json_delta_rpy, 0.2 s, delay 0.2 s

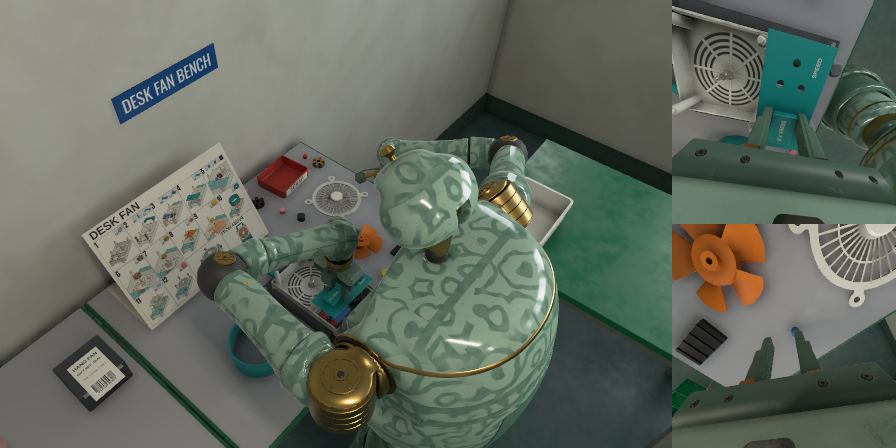R 424 -406 53, -1 -1 -100, 88 -48 0, 30. L 325 -62 106, 0 1 -100, -100 0 0, 33. Base. Camera -158 519 1231, 42 -50 -76, -77 -64 0

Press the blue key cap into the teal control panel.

{"right": {"position": {"x": 0.7, "y": -1.4, "z": 0.0}, "rotation": {"roll": -0.2, "pitch": 0.0, "yaw": -0.1}}, "left": {"position": {"x": -0.3, "y": -0.4, "z": -0.9}, "grip": 0.21}}
